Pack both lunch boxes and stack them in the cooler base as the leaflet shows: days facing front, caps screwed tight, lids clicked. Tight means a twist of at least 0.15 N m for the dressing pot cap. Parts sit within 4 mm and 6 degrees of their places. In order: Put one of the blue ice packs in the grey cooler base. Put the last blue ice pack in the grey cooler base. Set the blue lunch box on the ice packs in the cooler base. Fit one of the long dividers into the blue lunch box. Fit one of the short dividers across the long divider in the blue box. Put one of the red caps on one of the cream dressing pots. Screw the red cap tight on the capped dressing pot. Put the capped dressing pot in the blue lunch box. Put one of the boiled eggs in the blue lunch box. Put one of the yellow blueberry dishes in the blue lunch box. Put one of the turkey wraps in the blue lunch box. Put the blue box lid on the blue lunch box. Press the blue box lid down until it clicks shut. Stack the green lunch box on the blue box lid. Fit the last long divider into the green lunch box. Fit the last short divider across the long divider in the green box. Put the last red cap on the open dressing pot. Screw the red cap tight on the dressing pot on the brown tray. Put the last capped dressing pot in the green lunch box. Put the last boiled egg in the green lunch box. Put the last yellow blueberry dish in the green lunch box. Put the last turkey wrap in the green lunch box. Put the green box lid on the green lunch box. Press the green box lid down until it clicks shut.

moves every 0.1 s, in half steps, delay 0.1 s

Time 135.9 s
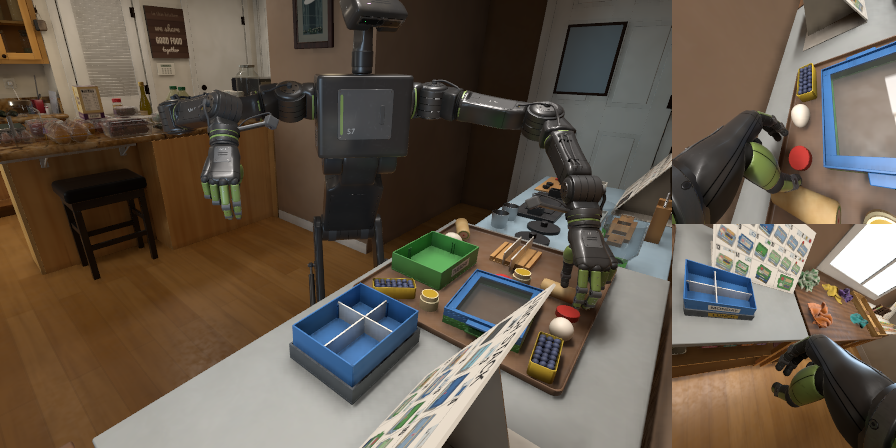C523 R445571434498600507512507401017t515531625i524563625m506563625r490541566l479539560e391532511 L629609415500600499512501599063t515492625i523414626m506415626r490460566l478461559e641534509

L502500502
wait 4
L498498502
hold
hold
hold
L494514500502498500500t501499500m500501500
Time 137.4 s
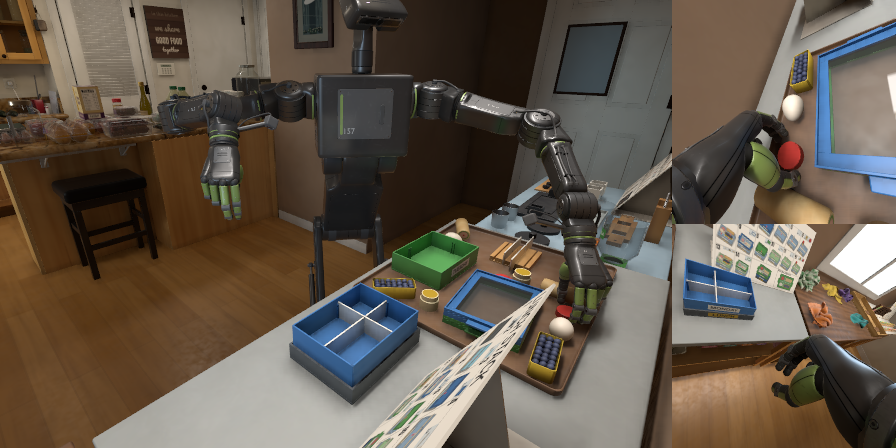C523 R445571434498600507512507401017t515531625i524563625m506563625r490541566l479539560e391532511 L628619415500600500510500600051t515485625i523417625m506420625r490460565l479461559e638538507

L500504502
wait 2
Lt500501499
hold
Lt500496500i500505500m500505500
Lt500494500
Lm500505500
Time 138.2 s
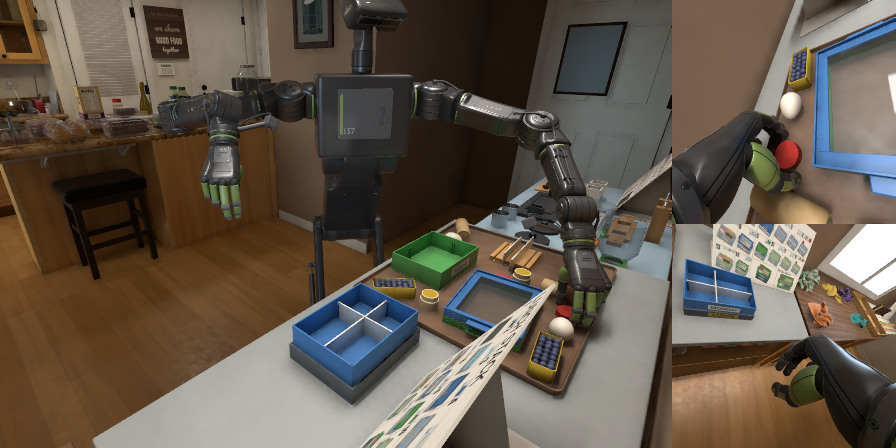C523 R445571434498600507512507401017t515531625i524563625m506563625r490541566l479539560e391532511 L628620414500600499510501600056t515489624i523417626m506418625r490460566l479461560e638539506

Lt500496500i500505500m500505500
Lt500496500i500505500m500505500
Li500505500m500505500
Lt500496500i500506500m500505500
Lt500501500i500506500m500499500
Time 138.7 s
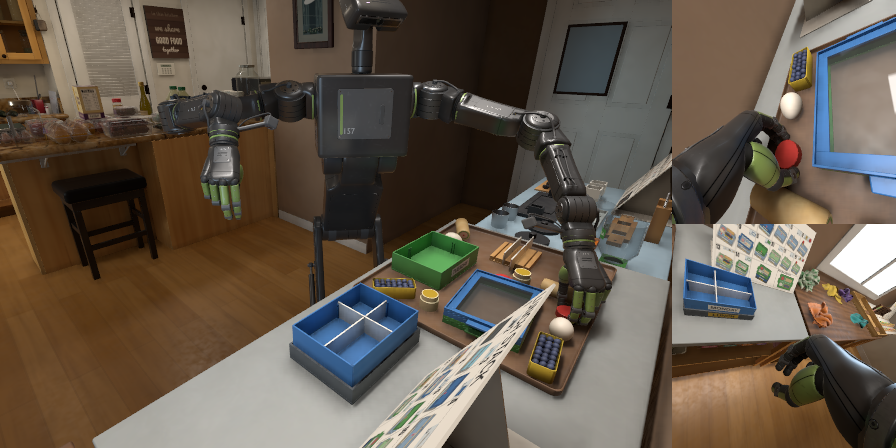C523 R445571434498600507512507401017t515531625i524563625m506563625r490541566l479539560e391532511 L628620414500600499510501600042t515482624i523424626m506426625r490460566l479461560e638539506

Li500506500m500499500
Lt500493499i500503499m500504499
Lt501479496i499508498m500510497r500500497l500500498
Lt502468491i499513496m500515495l501500497
L500494502t503468491i498515496m500515495r500500497
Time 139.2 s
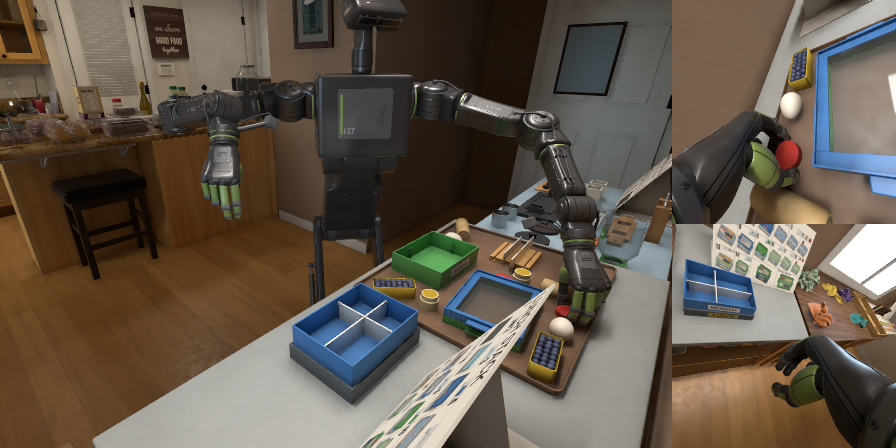C523 R445571434498600507512507401017t515531625i524563625m506563625r490541566l479539560e391532511 L628620414500600499510501600039t515482624i524427625m506427625r490460566l479461559e638539506

L500482502i498517496m499516495r500500497l501499497
L498464504500494500500t503469491r500500497
L496444508500486500500r500500497l500500498
L493440518502474500500i498516496r500500497l500500498
L491448528502460500500e519478527
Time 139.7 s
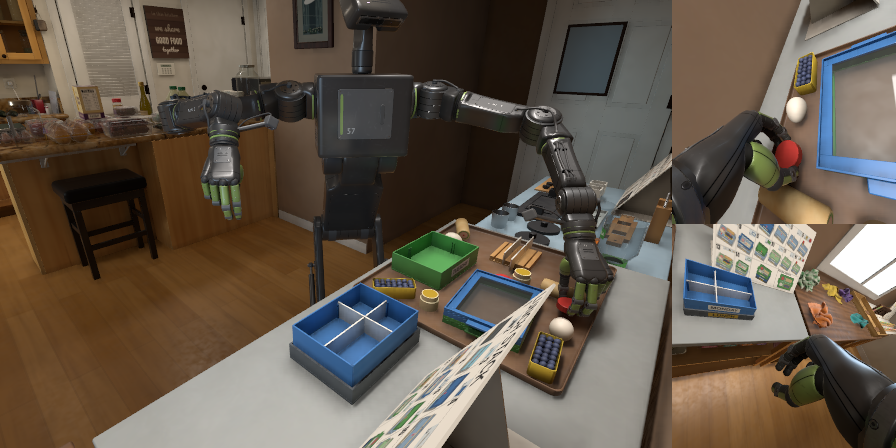C523 R445571434498600507512507401017t515531625i524563625m506563625r490541566l479539560e391532511 L628614415500600500505500600037t515481624i524428625m505429625r490460561l479460555e640535508

L489456534500450500500t503468490r500499497l500499498
R500498502 L489462536500444500500
L487466534500442500500
L487472534500440498500r499499499l500499499
L487476536500440498500
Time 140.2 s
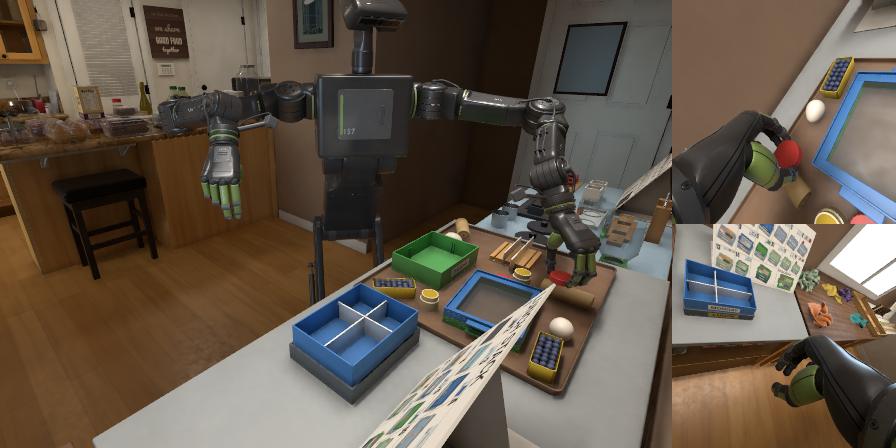C523 R445571435498600507512507401017t515531625i524563625m506563625r490541566l479539560e391532511 L625602424500600500460500592037t515480624i523428625m505429625r490459557l479459552e644531514

L487480536500442500500
L487484536502442500500r500499499l500500499e487492476
L487486538502442500500
L487488538502442500500
L485492538502442502500e481504471
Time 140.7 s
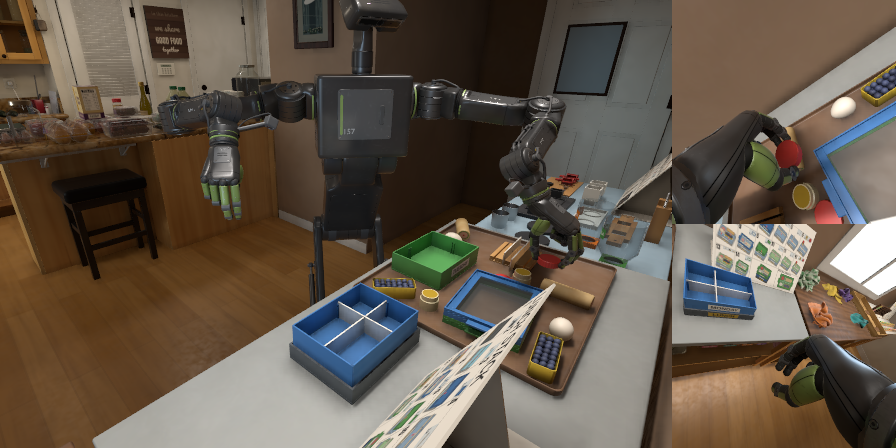C523 R445571435498600507512507401017t515531625i524563625m506563625r490541566l479539560e391532511 L622597433501600499417501556037t515480624i523428625m505429625r490458556l478458551e642530510

L485496538502442502500e479500469
L485502538502442500500e477500467
L487504536502444500500e479512473
L489504532502452500500e483514479
L491506526504464502500
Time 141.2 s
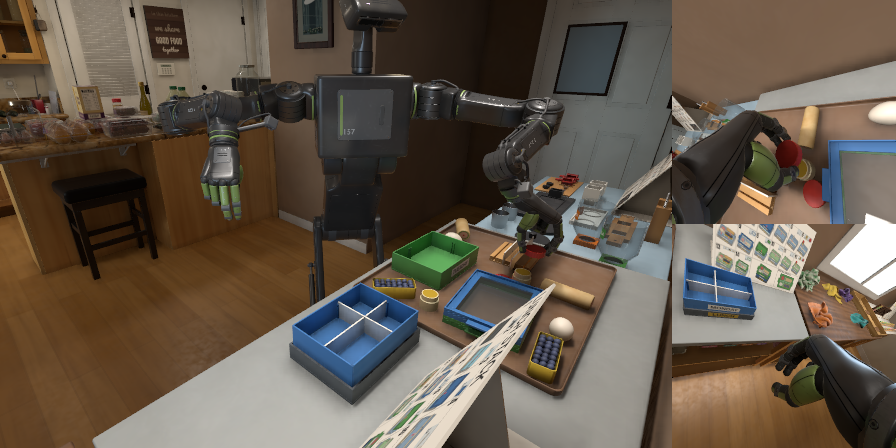C523 R445571435498600507512507401017t515531625i524563625m506563625r490541566l479539560e391532511 L618596443500600499400501505037t515480624i523428625m505429625r490457556l478459551e637532504

L495506518502476502500
L498500510500486500500
L500500506502494500500
hold
hold
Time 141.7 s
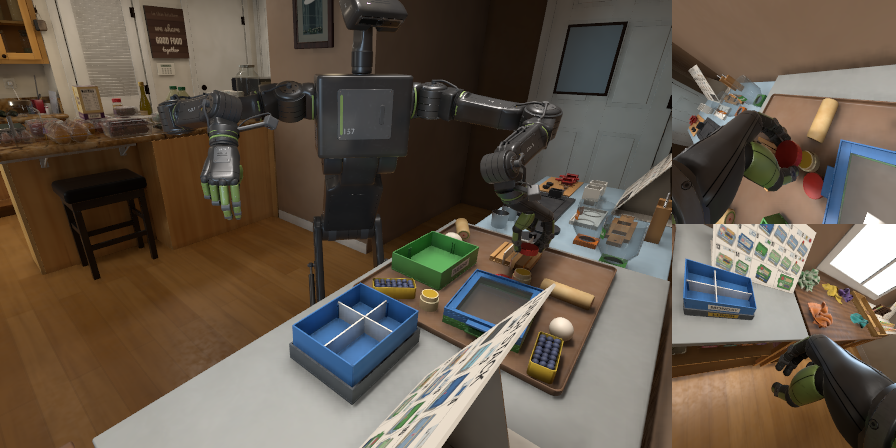C523 R445571435498600507512507401017t515531625i524563625m506563625r490541566l479539560e391532511 L617598447500600500401500484037t515480624i523428625m505429625r490457556l478459551e636533502

hold
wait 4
L502518502498500500500
L504538502
L504548502
L504546502498500500500
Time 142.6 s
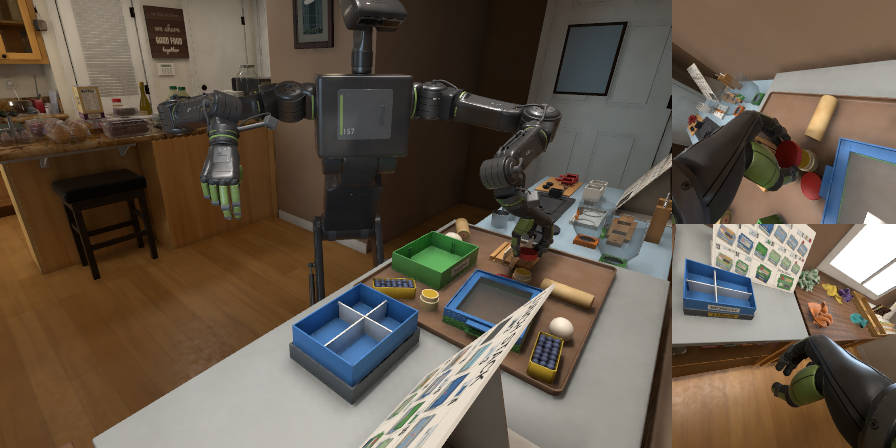C523 R445571435498600507512507401017t515531625i524563625m506563625r490541566l479539560e391532511 L617602447500600500401500484037t515480624i523428625m505429625r490457556l478459551e635535501

L502534502
L500520502
L500508502
hold
Lt502468491m501515495r500499500
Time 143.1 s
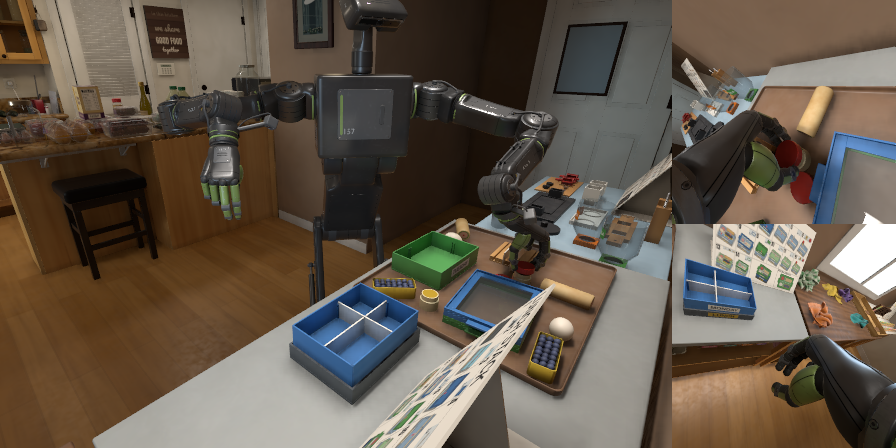C523 R445571434498600507512507401017t515531625i524563625m506563625r490541566l479539560e391532511 L617610446500600499401500484037t515480624i523428625m505429625r490457556l478459551e634539501

hold
L502500502
L500504502
L500506502500500502500
L500508502
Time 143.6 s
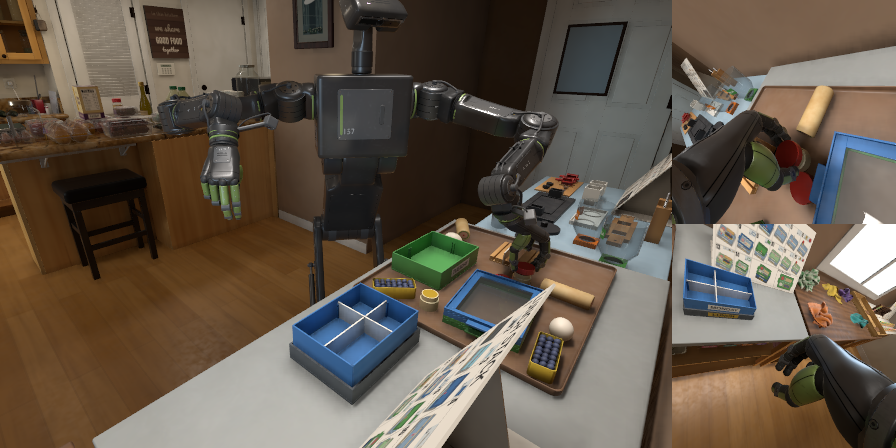C523 R445571435498600507512507401017t515531625i524563625m506563625r490541566l479539560e391532511 L617611446500600499401500484037t515481624i524428625m507428625r490457556l478459551e634540501

L502508502
L500508502
L500508502
L500510502e496500496
L500498502
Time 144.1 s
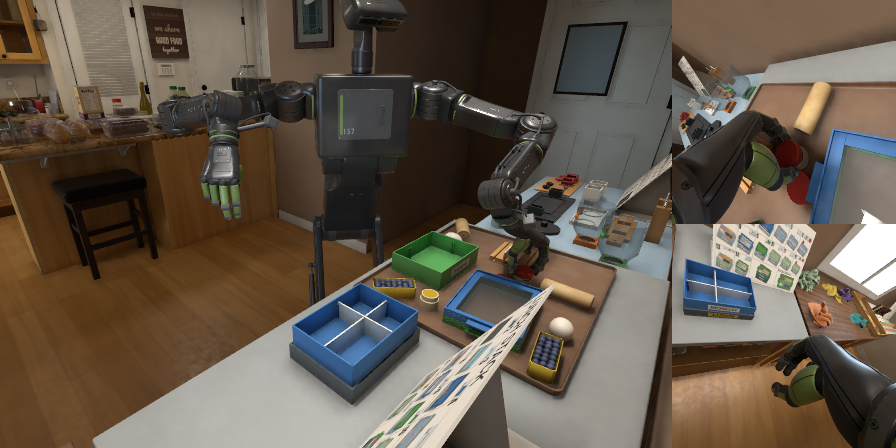C523 R445571435498600507512507401017t515531625i524563625m506563625r490541566l479539560e391532511 L617613446499600499401499484037t515481624i524428625m507428625r490457556l478459551e634541501

hold
hold
hold
hold
hold
hold
